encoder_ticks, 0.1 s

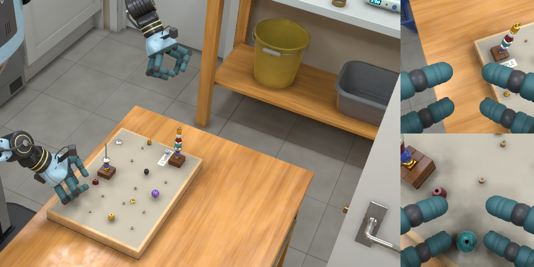R joints 58 57 -98 125 13 -43 153, 442 -94 934, 58 40 -71, 57 -82 0, 29, tips 19 -23 109, 19 22 109, -19 22 109, -19 -22 109. L joints 113 77 -120 125 -120 42 -48, 528 242 1104, 66 -24 -71, -34 -94 0, 22, tips 19 19 109, 19 -19 109, -19 -19 109, -19 19 109. Torso joints 805. Base. Camera 1072 -954 2086, -27 70 -67, 90 42 8
2705,2699,931,3467,2192,1556,3789,29,19,-23,109,19,22,109,-19,22,109,-19,-22,109,3330,2919,677,3476,685,2531,1507,22,19,19,109,19,-19,109,-19,-19,109,-19,19,109,805,0,0,2048

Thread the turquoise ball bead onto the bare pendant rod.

2688,2691,932,3449,2173,1566,3796,28,19,-23,109,19,22,109,-19,22,109,-19,-22,109,3330,2919,677,3476,685,2531,1508,22,19,19,109,19,-19,109,-19,-19,109,-19,19,109,805,0,0,2048
